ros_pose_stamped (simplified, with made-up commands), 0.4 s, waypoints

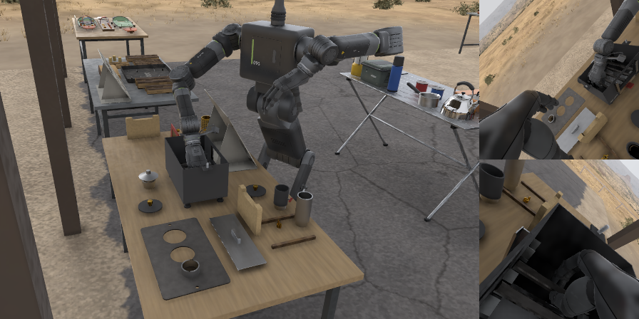R 516 34 85, 0 0 -100, 52 85 0, 8, tips 15 35 124, 24 58 125, 7 58 125, -10 43 56, -22 42 51. L 454 339 444, 0 0 -100, -70 71 0, 96, tips 15 12 123, 21 -106 124, 4 -106 125, -13 -107 122, -28 -104 102. Base. Camera 1535 970 883, -72 -53 -45, -61 79 4
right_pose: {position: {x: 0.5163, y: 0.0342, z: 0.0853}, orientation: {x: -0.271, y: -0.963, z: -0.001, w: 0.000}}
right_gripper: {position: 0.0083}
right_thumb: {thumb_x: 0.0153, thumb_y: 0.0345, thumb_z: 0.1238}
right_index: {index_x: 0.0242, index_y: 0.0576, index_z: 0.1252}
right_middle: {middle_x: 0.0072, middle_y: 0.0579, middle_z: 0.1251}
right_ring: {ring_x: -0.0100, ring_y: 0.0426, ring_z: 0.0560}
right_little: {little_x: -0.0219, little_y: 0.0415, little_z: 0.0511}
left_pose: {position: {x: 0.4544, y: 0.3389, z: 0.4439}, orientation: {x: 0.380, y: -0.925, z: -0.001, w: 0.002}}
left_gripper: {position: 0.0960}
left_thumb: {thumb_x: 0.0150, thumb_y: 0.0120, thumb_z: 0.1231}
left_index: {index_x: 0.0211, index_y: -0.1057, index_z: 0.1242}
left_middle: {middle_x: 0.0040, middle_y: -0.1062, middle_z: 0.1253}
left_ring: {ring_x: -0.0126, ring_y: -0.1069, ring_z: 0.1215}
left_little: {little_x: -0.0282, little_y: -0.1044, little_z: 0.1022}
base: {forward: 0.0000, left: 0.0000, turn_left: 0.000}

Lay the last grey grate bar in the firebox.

right_pose: {position: {x: 0.5166, y: 0.0346, z: 0.0842}, orientation: {x: -0.271, y: -0.962, z: -0.001, w: 0.000}}
right_gripper: {position: 0.0000}
right_thumb: {thumb_x: 0.0169, thumb_y: 0.0465, thumb_z: 0.1198}
right_index: {index_x: 0.0227, index_y: 0.0516, index_z: 0.1232}
right_middle: {middle_x: 0.0057, middle_y: 0.0514, middle_z: 0.1226}
right_ring: {ring_x: -0.0103, ring_y: 0.0420, ring_z: 0.0560}
right_little: {little_x: -0.0214, little_y: 0.0416, little_z: 0.0510}
left_pose: {position: {x: 0.4547, y: 0.3395, z: 0.4439}, orientation: {x: 0.384, y: -0.923, z: 0.000, w: 0.001}}
base: {forward: -0.0004, left: 0.0002, turn_left: 0.000}
